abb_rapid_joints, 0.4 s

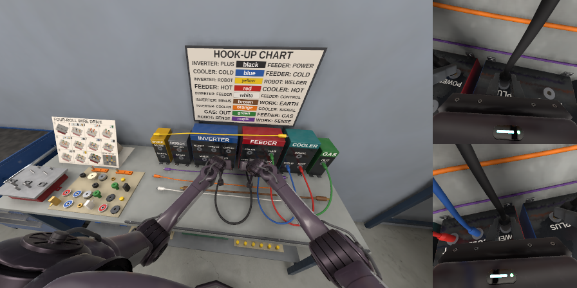R joints 46 1 -50 47 -20 -38 60, 708 33 949, 60 24 -76, -21 97 14, 23. L joints 21 7 -19 74 3 -54 32, 678 166 949, 64 3 -76, -21 97 -14, 23. Torso joints 890. Base. Camera 134 27 1609, 71 24 -66, 32 -95 0
T_ROB_R: MoveAbsJ [45.9,1.3,-49.9,47.1,-19.7,-38.4,59.8], vmax, fine, tool0;
T_ROB_R: g_MoveTo 22.6;
T_ROB_L: MoveAbsJ [20.6,6.7,-19.2,74.1,3.4,-54.0,31.9], vmax, fine, tool0;
T_ROB_L: g_MoveTo 22.6;
Set_torso [889.7];
Set_base [0.0,0.0,0.0];

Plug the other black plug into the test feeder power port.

T_ROB_R: MoveAbsJ [51.8,-5.1,-48.8,32.0,-18.8,-32.5,56.8], vmax, fine, tool0;
T_ROB_R: g_MoveTo 0.2;
T_ROB_L: MoveAbsJ [25.4,5.3,-18.1,66.7,2.0,-51.7,31.6], vmax, fine, tool0;
T_ROB_L: g_MoveTo 0.0;
Set_base [-0.7,-0.1,0.0];
